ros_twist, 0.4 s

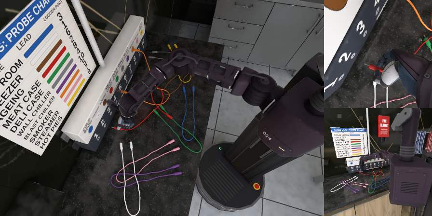R 538 -468 61, 75 18 -64, -55 -38 -74, 0, tips 13 30 90, 17 49 91, 5 38 53, -8 36 47, -18 35 43. Base. Camera 580 -41 903, -28 -41 -87, -79 61 -3

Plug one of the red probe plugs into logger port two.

twist: {linear: {x: 0.020, y: -0.029, z: -0.018}, angular: {x: 0.00, y: 0.00, z: 0.00}}
gripper: {position: 0.000}
thumb: {thumb_x: 0.000, thumb_y: 0.000, thumb_z: 0.000}
index: {index_x: 0.000, index_y: 0.000, index_z: 0.000}
middle: {middle_x: 0.000, middle_y: 0.000, middle_z: 0.000}
ring: {ring_x: 0.000, ring_y: 0.000, ring_z: 0.000}
little: {little_x: 0.000, little_y: 0.000, little_z: 0.000}
cmd_vel: {linear: {x: 0.000, y: 0.000}, angular: {z: 0.000}}
